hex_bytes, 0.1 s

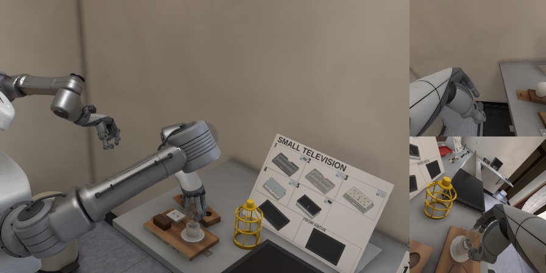R 1 893 1216, 1 100 -1, 46 -1 -89, 46, tips 13 18 134, 26 80 136, 7 81 135, -11 46 61. L -281 822 1479, 42 89 -18, -35 -3 -94, 5, tips 17 -35 122, 19 -66 124, 7 -47 80, -11 -43 71. Camera 1010, 2 46 89, 100 -4 0

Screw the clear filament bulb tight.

80080080080480EA82B2B800800800800800800800800800800800800800800800800800800F56800800800800800800800800800800800800
